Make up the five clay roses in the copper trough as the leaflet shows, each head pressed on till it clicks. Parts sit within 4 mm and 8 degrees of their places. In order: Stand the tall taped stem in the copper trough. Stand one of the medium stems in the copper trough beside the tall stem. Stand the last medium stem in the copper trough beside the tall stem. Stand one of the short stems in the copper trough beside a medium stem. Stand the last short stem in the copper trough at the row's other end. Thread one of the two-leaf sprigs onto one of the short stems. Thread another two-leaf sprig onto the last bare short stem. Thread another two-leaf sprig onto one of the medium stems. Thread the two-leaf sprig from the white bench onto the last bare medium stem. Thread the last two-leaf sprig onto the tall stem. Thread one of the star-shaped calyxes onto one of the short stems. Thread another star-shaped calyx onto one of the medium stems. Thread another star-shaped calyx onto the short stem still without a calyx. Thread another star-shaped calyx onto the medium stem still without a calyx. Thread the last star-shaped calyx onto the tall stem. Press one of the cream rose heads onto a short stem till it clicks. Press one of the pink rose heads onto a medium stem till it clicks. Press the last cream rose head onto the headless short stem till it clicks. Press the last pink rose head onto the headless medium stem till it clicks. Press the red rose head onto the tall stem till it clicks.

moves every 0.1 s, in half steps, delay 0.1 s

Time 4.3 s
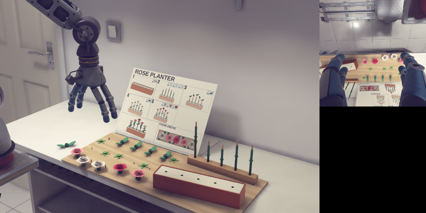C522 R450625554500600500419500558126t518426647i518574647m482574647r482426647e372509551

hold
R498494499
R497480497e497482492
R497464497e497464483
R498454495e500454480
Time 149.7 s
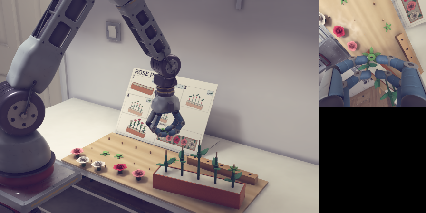C522 R510656575500600501593499536016t519482632i518514631m482511629r482489629e459518545

R579466422498492499500t500502498
R578466419498492499500
R580476420498492499500i500496498
R581486418500492500500t500504498i500494497m500498499r500502499
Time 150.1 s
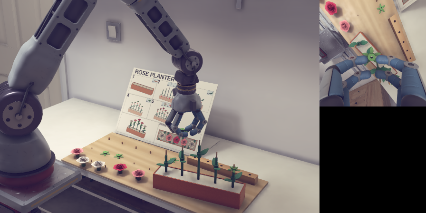C522 R524649561501600501592499540016t519482631i518515631m482512629r482488629e463518535

R579500422500492500500t500505498i500493497m500496499r500504499
R575512426501494498500m500496498r500504498
R560528441499494497500m500498499r500502499
R544534456t500504498i500494497m500501500r500499500
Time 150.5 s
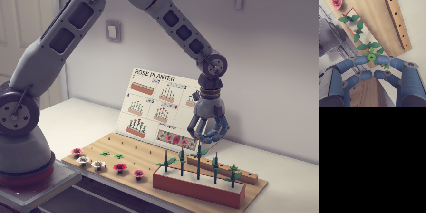C522 R541647544500600501589499546016t519482631i518515631m482510629r482491629e472523527

R527530475498498499500t500503498i500495497m500502501r500498501
R516518485i500496498m500503502r500497502
R504508495t500502499
R501502498i500497499m500502501r500498501
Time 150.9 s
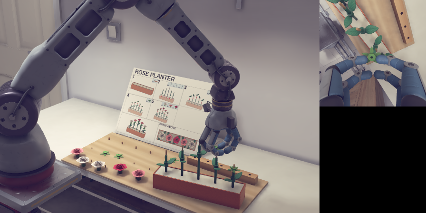C522 R549654536501600501588499548016t519482631i518515631m482510629r482490629e478528525

hold
hold
Rr500499500
hold
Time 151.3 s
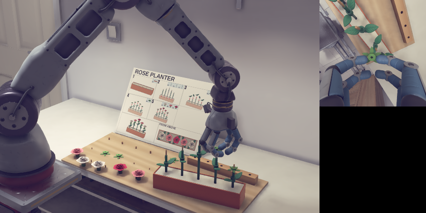C522 R549654536501600501588499548016t519482631i518515631m482512630r482488630e478528525

hold
R503502503t500503499i500495498m500499500r500501500
R504504506i500495497m500498499r500502499
R506508511t500503498
R505508513
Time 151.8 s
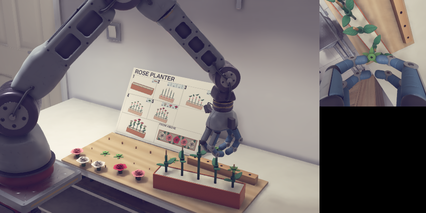C522 R550654536501600501588499547016t519482631i518515631m482511629r482489629e479528525

R505510513
R505508509i500496498m500501500
R504508506
R501506503
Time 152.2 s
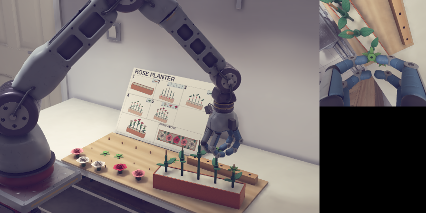C522 R550656539501600501588499548016t519482631i518515631m482511629r482489629e480530527

R500506500i501495498
R501508498m500499500
R501512498r500501500
R500516500
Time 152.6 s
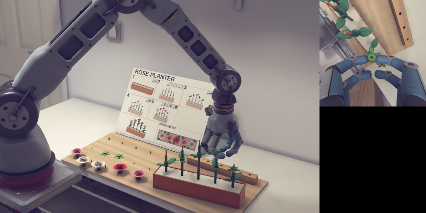C522 R551658539501600501588499548016t519482631i518515631m482511629r482489629e481530527

R498518499
R500518500
R500514500t500503499i501495498m500501501r500499501
R500510500t500502499i501496498
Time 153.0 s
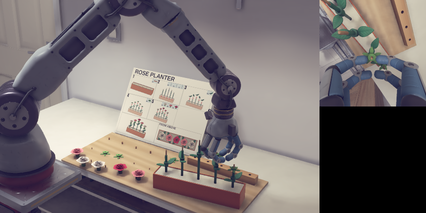C522 R551661539501600501588499548016t519482631i518515631m482510629r482490629e482532527

Ri501496498r500498500
Ri501497498m500501500r500498500
Rm500502500
hold
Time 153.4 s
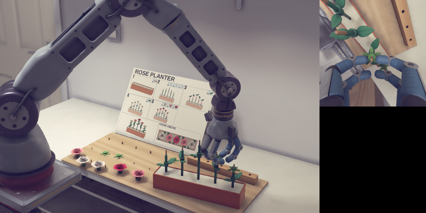C522 R551662539501600501588499548016t519482631i518515631m482511630r482489629e483533527

Ri501496498m500500499r500501500
Rt500504498i501494497m500498499r500502499
Rt500503499i501495498
Rt500501499i500498499m500500501r500500499
Rt500499500i500501500m500502501r500498501
hold
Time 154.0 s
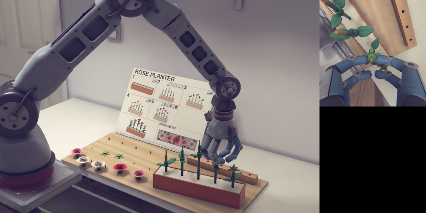C522 R551662539501600501588499548016t519482631i518515631m482511629r482489629e483533527

Rt500499500i500502500m500503500r500497501
Rt500497500i500504500m500506501r500494501
Rt500495500i500507500m500509501r500491501
Rt500497500
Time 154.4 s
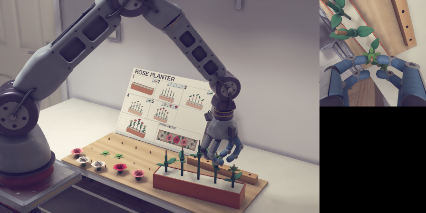C522 R551662539501600501588499548020t519481631i518517631m482515630r482486630e483533527

R500498500r500495500
R500486500
R499470502t500501500i500500499
R489448510500502500500t500499500i500501500m500502500r500498500
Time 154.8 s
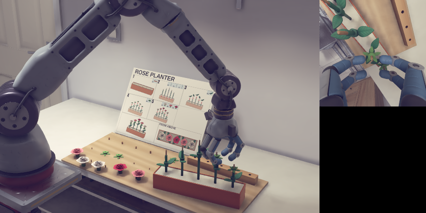C522 R551661539501600501588499548029t519478631i518522631m482522631r482478631e483532527

R475438522500504500500i500501500
R456442535500508500500
R441458548499510502500
R428482562499514502500
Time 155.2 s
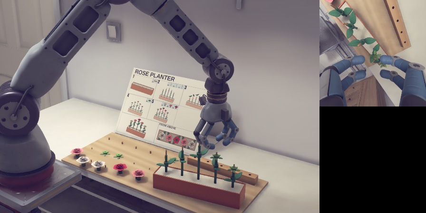C522 R544649544502600501590498544030t519477631i518523631m482524631r482476631e475525528

R419502567500516500500
R416520569502514501500
R417528568502514501500
R421540567499514502500
